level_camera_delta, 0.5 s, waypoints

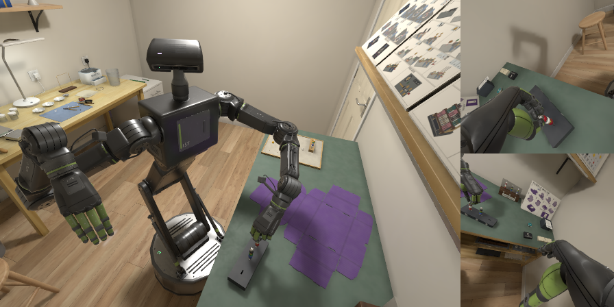R -306 494 356, 0 100 0, 72 0 -69, 96, tips 15 -12 123, 21 106 124, 4 106 125, -13 107 122, -28 104 102. L 155 737 485, 1 100 0, 69 -1 72, 4, tips 15 -38 123, 24 -58 125, 6 -56 124, -10 -43 56, -22 -41 51. Base. Camera 835, 4 60 80, 100 -6 0

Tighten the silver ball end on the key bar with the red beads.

R499500499 L500502501501595500496t502489496i498507498m500503498r500500500l500500500 B500500500
